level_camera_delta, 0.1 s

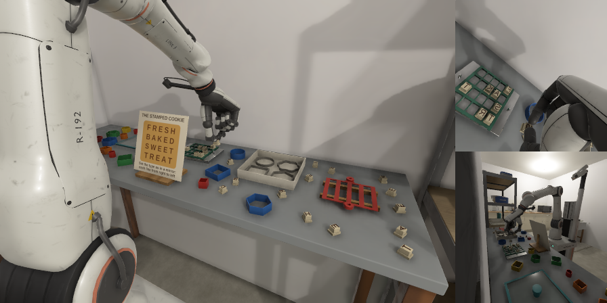R -41 285 753, 4 99 -14, 49 11 86, 0, tips 24 50 155, 26 80 157, 10 64 89, -14 61 79, -31 60 72. Base. Camera 1189, -1 39 92, 100 2 0

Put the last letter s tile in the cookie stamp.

R482502533500468500499t501508497i501492496m500500500r500500500l501499500 B500500500
